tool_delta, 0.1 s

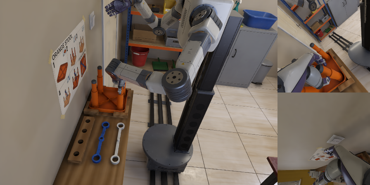R -96 294 1145, -3 -14 -99, -90 43 -3, 96, tips 15 -12 123, 21 106 124, 4 106 125, -13 107 122, -28 104 102. L -33 665 852, 0 100 -1, -11 -1 -99, 35, tips 16 -22 124, 24 -72 125, 7 -71 125, -10 -41 61, -21 -39 55. Base. Camera 839, 6 62 78, 99 -10 0

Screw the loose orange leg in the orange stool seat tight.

R500501499 L500500500501500452499t499499500i500499500m500499500r500502503l500500502 B500500500
